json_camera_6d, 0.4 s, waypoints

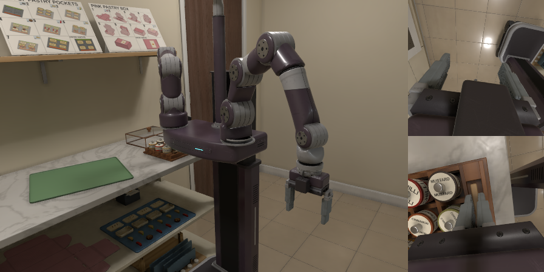R -112 56 1617, 27 82 50, 74 15 -65, 11. L 291 215 828, 4 96 28, -71 -17 69, 94. Base. Camera 542, -4 -96 -27
{"right": {"position": [-0.112, 0.056, 1.617], "rotation": [0.612, -0.546, 0.572, 0.744, 0.150, -0.652], "gripper": 0.011}, "left": {"position": [0.291, 0.215, 0.828], "rotation": [-0.708, 0.223, -0.670, -0.705, -0.167, 0.689], "gripper": 0.094}, "base": [0.000, 0.000, 0.000]}

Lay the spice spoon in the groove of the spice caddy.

{"right": {"position": [-0.113, 0.056, 1.616], "rotation": [0.610, -0.549, 0.571, 0.744, 0.150, -0.651], "gripper": 0.000}, "left": {"position": [0.291, 0.215, 0.828], "rotation": [-0.708, 0.223, -0.670, -0.705, -0.166, 0.689], "gripper": 0.094}, "base": [0.000, 0.000, 0.000]}
